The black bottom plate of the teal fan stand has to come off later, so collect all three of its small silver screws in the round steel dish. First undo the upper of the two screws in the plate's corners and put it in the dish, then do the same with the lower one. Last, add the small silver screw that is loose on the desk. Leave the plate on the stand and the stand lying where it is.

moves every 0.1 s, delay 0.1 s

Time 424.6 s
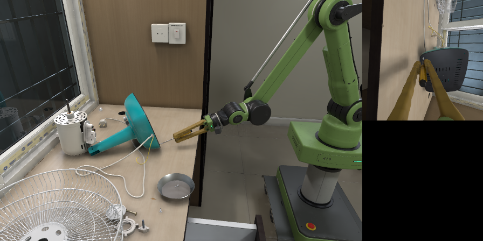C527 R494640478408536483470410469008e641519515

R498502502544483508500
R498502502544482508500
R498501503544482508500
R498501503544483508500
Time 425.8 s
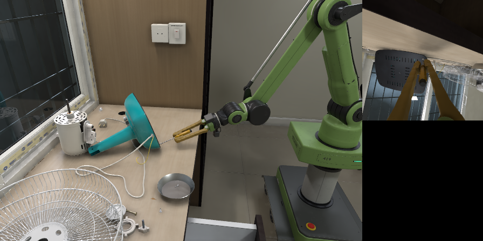C527 R494640479408536483530536412008e641519515

hold
hold
R498501501
hold
hold
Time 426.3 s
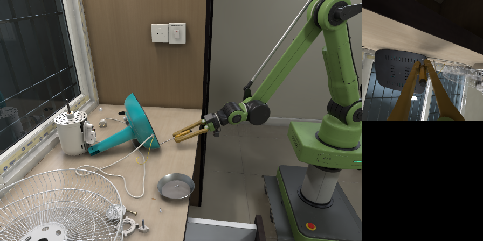C527 R494640479408536483530537412008e641519515

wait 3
R497500501517493503500
R497499502535486506500
R497499502543483508500
R497499502544483508500
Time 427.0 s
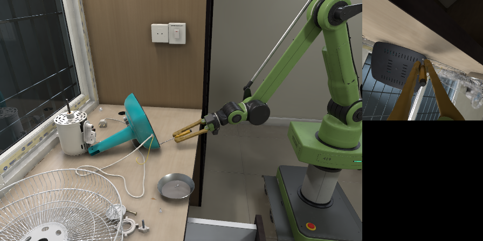C527 R494640480408536483536558427008e641519516

R497499501544483509500
R497499501545482509500
R497499501545482508500
R498499501546482508500
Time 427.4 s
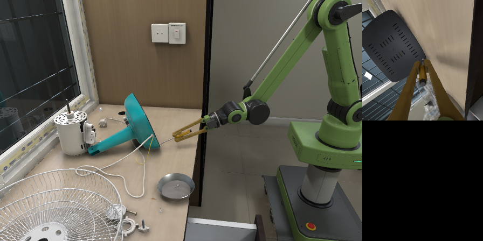C527 R493640480408536483538592486008e641519516

R498499500546482509500
R498499500534486507500
R498500500517493503500
hold
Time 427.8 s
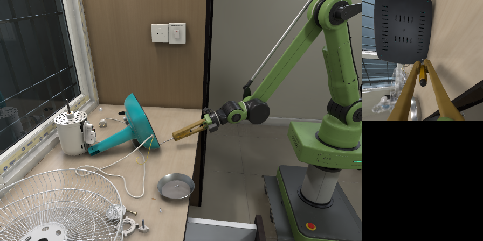C527 R493639480408536483524584549008e641518516

hold
hold
R500500501
R502499502
R504498502
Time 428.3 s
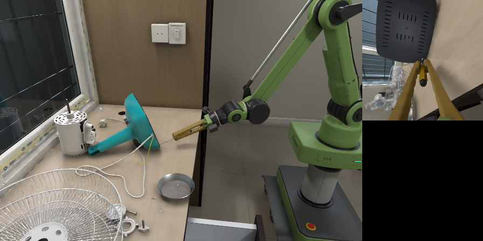C527 R493639480408536484522582553008e641518516

R505497503
hold
R501499502
hold
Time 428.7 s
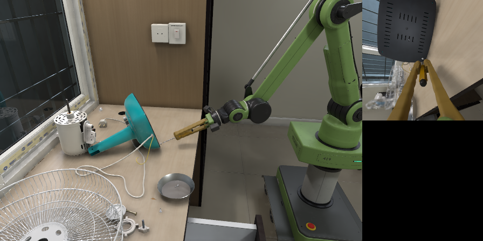C527 R495638480408536483522582553008e643518516

hold
R501500502481507496500
R502501503462514493500
R502501503455517491500
R502501502455518491500
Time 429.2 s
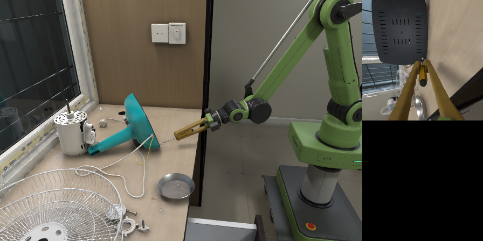C527 R495639480408536483530591528008e643518516

R503501502456518491500
R503501501456517491500
R502500501456517491500
R502500501456517491500
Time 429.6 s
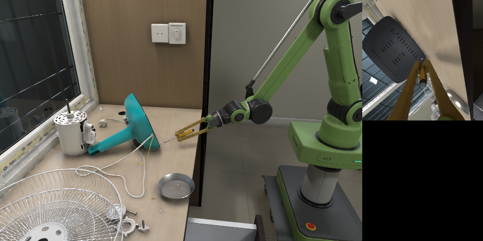C527 R496639480408536483540582459008e643517516

R502500501456517492500
R502500501456517492500
R502500500456517491500
R502499500456517491500
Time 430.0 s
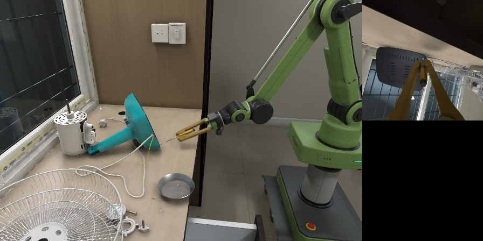C527 R497640480408536483530534411008e643517516

R502499500456517492500
R502499500456517492500
R502498500456517491500
R501497501456517491500
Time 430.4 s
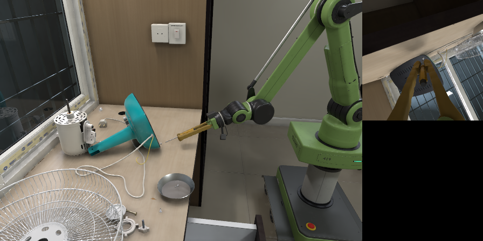C527 R498639479408536483506470405008e644517516

R501497501456518492500
R501497501456518492500
R501497501456517492500
R500498502462514493500
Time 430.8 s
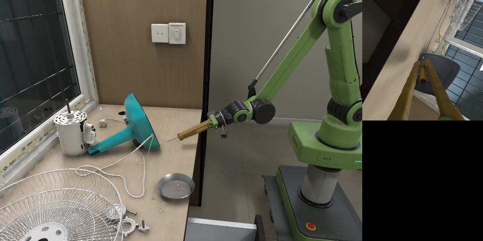C527 R499638479408536484479420444008e645517516

R500498502478508496500
hold
hold
R500500501
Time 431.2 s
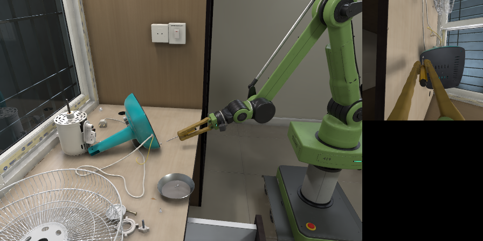C527 R499638479408536483468408479008e645516516

hold
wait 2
R510496506499500499500
R519492511498500498500
R520490512493501496500
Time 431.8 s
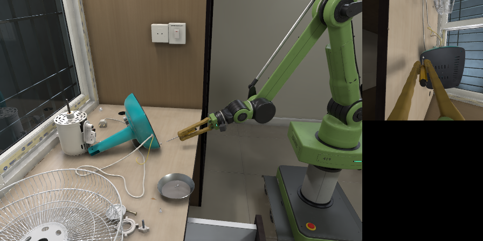C527 R500638479408536483468408479008e647516516

R513493510488503493500
R509494508485503492500
R506494507484503491500
R503495507483503491500
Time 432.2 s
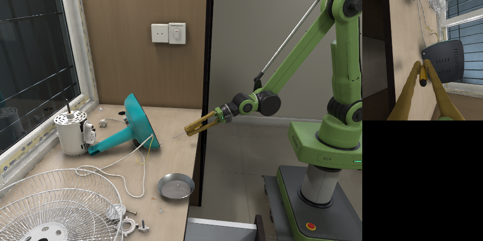C527 R507634483411541480459409494008e655511520

R504495507483503491500
R503496507483502492500
R503497508483502492500
R502498507483501493500
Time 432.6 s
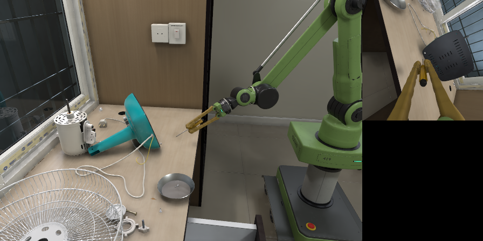C527 R508633485416546473448416518008e659510523

R502497507483501493500
R502498507483501493500
R501498507482501493500
R500499507482500494500
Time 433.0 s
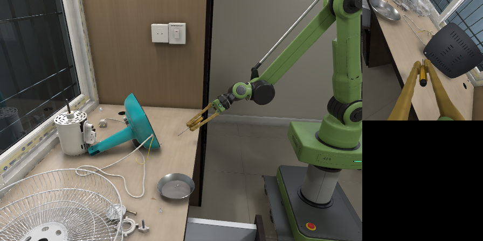C527 R509632488420547463441429538008e659510526

R500499507482500494500
R500500507481499495500
R499500506481499496500
R498501508482499496500
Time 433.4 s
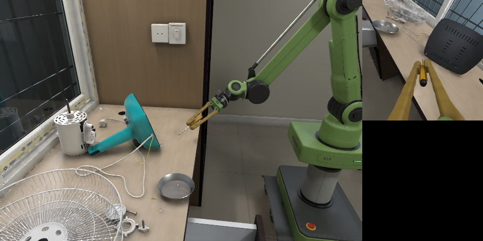C527 R509632490424542451436447555008e655511529

R498501507482499496500
R498502507481499497500
R498502507481499498500
R497503508481498499500
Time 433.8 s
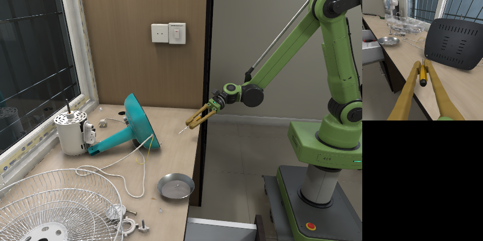C527 R509632492426531440433467566008e646515532

R496503508482498500500
R495504508482498500500
R496505507482498500500
R496510507484498500500
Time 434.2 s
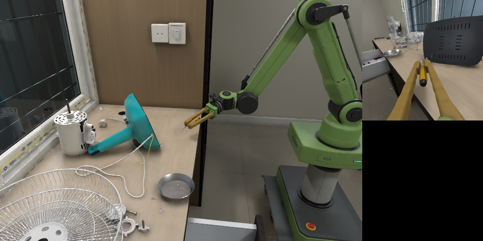C527 R507634495428513432431486571008e634522536

R498514506487499500500
R498518503492499500500
R499519501
R499516501
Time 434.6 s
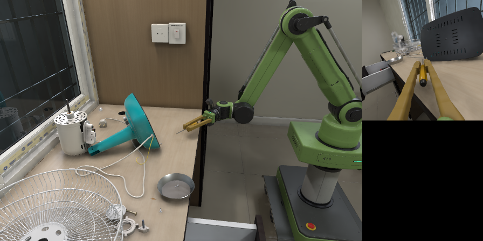C527 R506639497429500430430500571008e621532540

R501512501
R500509501
R500507501
hold
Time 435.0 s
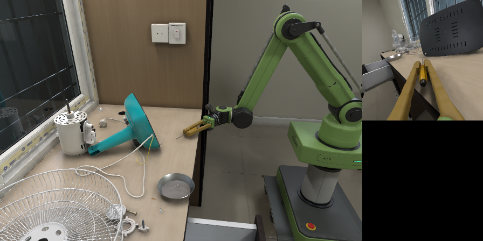C527 R506645497429500430430500571008e616536540

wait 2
R500500501
hold
R500500500
hold
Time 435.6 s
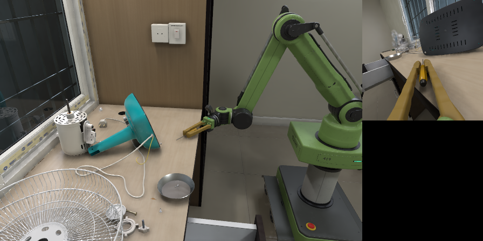C527 R506646497429500430430500571008e615537540

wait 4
R500500501
R500501501
hold
hold
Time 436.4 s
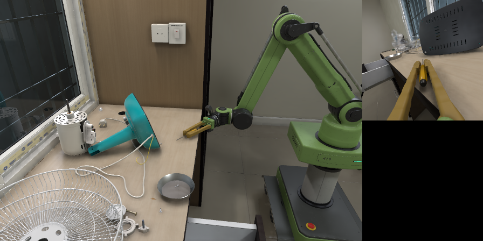C527 R506647497429500430430500571008e615537540

R500500501
R500501501
hold
hold
R500500500
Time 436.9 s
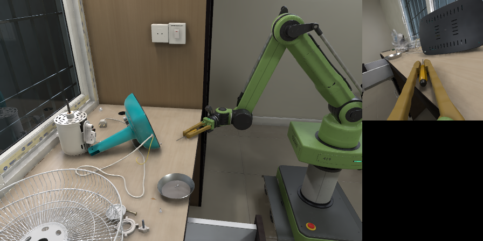C527 R506647497429500430430500571008e615537540

R500501500
R500501501
hold
R500500501
hold
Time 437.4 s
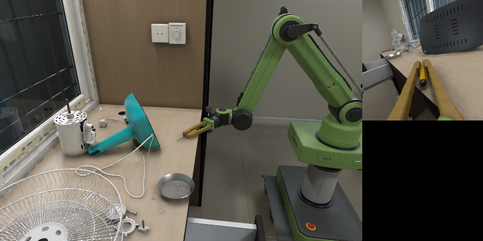C527 R506648497429500430430500571008e614538540

R500499501
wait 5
R500500501500500500522
hold
hold
hold
hold
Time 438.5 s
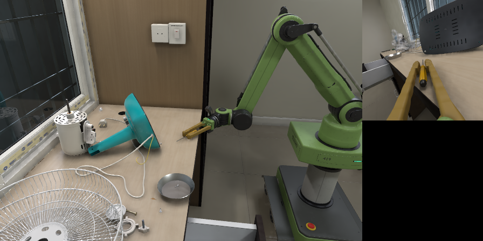C527 R506648497429500430430500571018e614538540

hold
hold
hold
R501488501
R500477500499501500486
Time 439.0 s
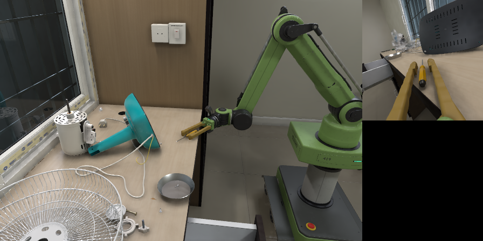C527 R506648497429500430430500571030e614538540

R500470498499503497500
R497472495499505493500
R497481491499507489500
R493494488498509486500
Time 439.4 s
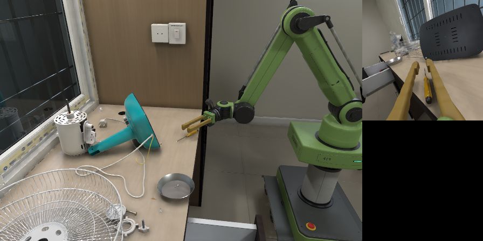C527 R505637496427503432432504574016e625529538

R492500487497510485500
R490503486496511486500
R487505485495513488500
R483506485495515489500
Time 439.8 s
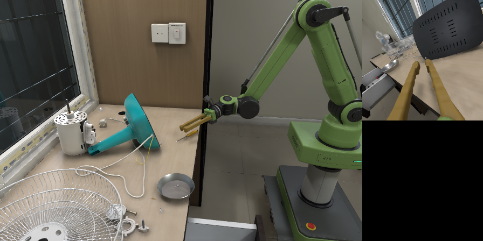C527 R502636490420517442445520581016e633522531

R479508484493516492500
R475510483492516495500
R470512483492514497500
R470511485493511499500
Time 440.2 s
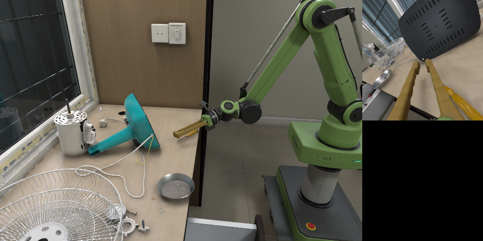C527 R493640483412522459468534588016e632523523

R474510489495507500500
R482506493
R490503499
hold
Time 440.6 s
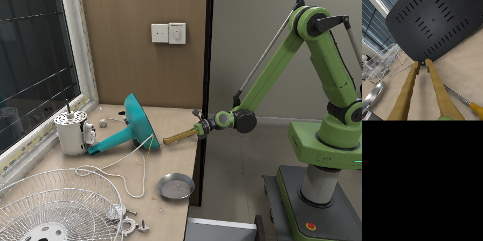C527 R482644477408520467477540589016e625529517

hold
hold
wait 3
R500499503
hold
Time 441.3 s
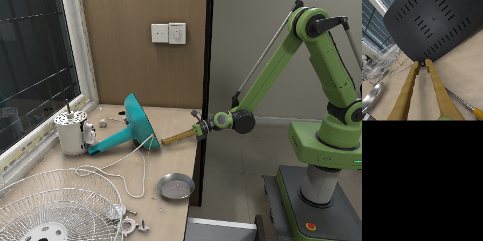C527 R481644477408520467477540589016e624530517

hold
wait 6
R499500501500500499500
R499500501500499498500
R498500501501498497500
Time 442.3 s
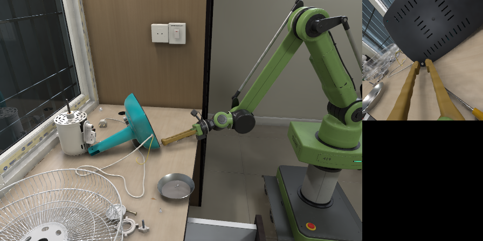C527 R481644477408521467478540589016e624529517

R498500501501498497500
R498500501500499497500
R499500501500499497500
R499500501501498497500
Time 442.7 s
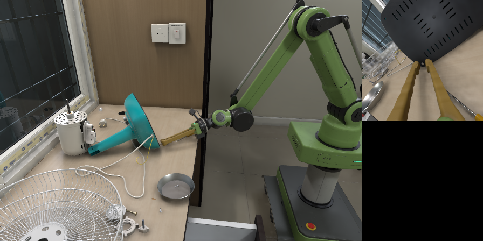C527 R480644477409525466478540589016e625529517

R499500501501498497500
R498500501501499497500
R498499501500499497500
hold
